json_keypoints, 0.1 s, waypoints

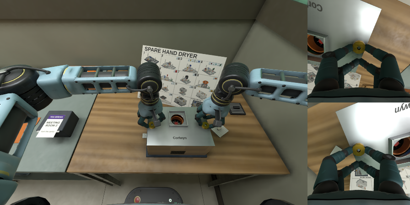R 388 -213 959, 0 0 -100, 29 96 0, 20, tips 19 -18 130, 19 18 131, -19 5 125, -19 -4 125. L 389 14 958, 0 0 -100, -27 96 0, 20, tips 19 19 129, 19 -18 131, -19 -3 125, -19 6 126. Base. Camera 130 -1 1394, 63 1 -78, 1 -100 0
{"right": {"points": [388.3, -213.2, 1079.0, 382.7, -232.2, 959.0, 394.2, -193.7, 959.1], "thumb": [19.2, -18.1, 129.9], "index": [18.6, 18.2, 130.9], "middle": [-18.6, 4.7, 125.3], "ring": [-18.6, -4.5, 125.4]}, "left": {"points": [388.7, 13.9, 1078.2, 383.1, 32.9, 958.2, 394.2, -5.8, 958.3], "thumb": [18.7, 18.6, 129.4], "index": [18.6, -18.0, 130.6], "middle": [-18.6, -3.1, 125.4], "ring": [-18.6, 5.7, 125.7]}, "base": [0.0, 0.0, 0.000]}

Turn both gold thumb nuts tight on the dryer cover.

{"right": {"points": [390.4, -210.2, 1081.0, 387.1, -223.6, 961.1, 393.7, -198.2, 961.0], "thumb": [19.2, 0.9, 121.9], "index": [18.6, -11.8, 114.9], "middle": [-18.6, -14.3, 113.3], "ring": [-18.6, 14.5, 113.4]}, "left": {"points": [388.8, 13.9, 1080.2, 384.6, 25.7, 960.2, 392.7, 1.4, 960.3], "thumb": [18.7, -3.4, 119.4], "index": [18.6, 16.0, 110.6], "middle": [-18.6, 19.9, 108.4], "ring": [-18.6, -17.3, 109.8]}, "base": [-0.1, -0.2, 0.000]}
